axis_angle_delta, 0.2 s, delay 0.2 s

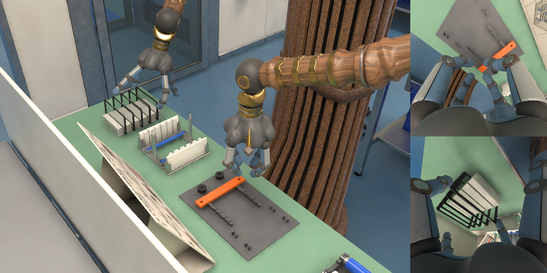R 485 -268 82, 39 6 -92, -17 98 0, 146, tips 0 -86 179, 136 0 166, 0 79 179, -137 0 164. L 428 296 149, 0 0 -100, 98 18 0, 37, tips 0 28 179, 28 0 179, 0 -28 178, -28 0 179. Base. Camera 945 1001 928, -38 -69 -62, -87 49 0

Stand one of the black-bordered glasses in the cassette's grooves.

right position: -0.1 0.0 1.6; gripper: 13.1; thumb: 0.0 0.5 0.0; index: 0.0 0.0 0.1; middle: 0.0 -0.7 0.0; ring: 1.1 0.0 0.6
left position: 0.0 0.0 0.0; gripper: 3.7; thumb: 0.0 0.0 0.0; index: -0.1 0.0 0.0; middle: 0.0 0.0 0.0; ring: 0.0 0.0 0.0
base: 0.0 0.0 0.0
